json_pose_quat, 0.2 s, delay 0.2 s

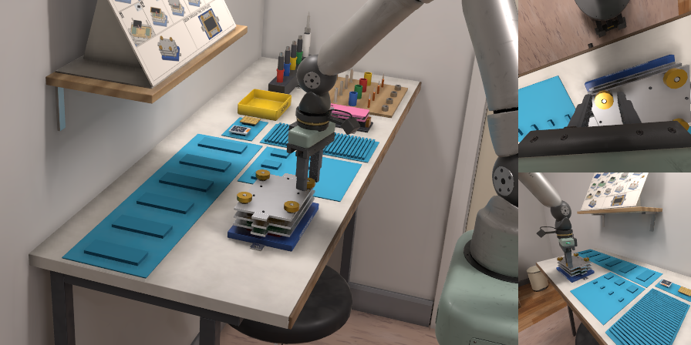R 452 -134 80, 0 0 -100, 24 97 0, 41. Camera 67 1387 839, 28 -86 -43, -94 -33 5
{"arm": {"position": [0.452, -0.134, 0.080], "rotation": [0.000, 0.119, 0.993, 0.000], "gripper": 0.041}}

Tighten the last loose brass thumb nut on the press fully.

{"arm": {"gripper": 0.013}}
